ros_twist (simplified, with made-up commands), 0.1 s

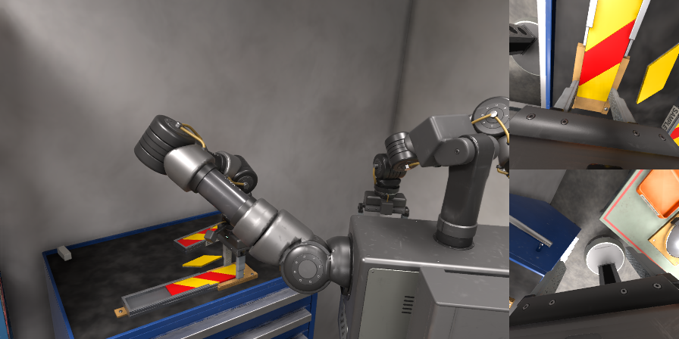R 488 31 1055, 0 0 -100, 0 -100 0, 110. L 335 444 986, 1 0 -100, 77 64 1, 55. Base. Camera -678 300 1657, 93 9 -35, 11 -99 3

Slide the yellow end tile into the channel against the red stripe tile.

right_twist: {linear: {x: 0.000, y: 0.000, z: 0.000}, angular: {x: 0.00, y: 0.00, z: 0.00}}
right_gripper: {position: 0.110}
left_twist: {linear: {x: -0.044, y: 0.053, z: 0.000}, angular: {x: 0.00, y: -0.01, z: -0.03}}
left_gripper: {position: 0.052}
cmd_vel: {linear: {x: 0.000, y: 0.000}, angular: {z: 0.00}}
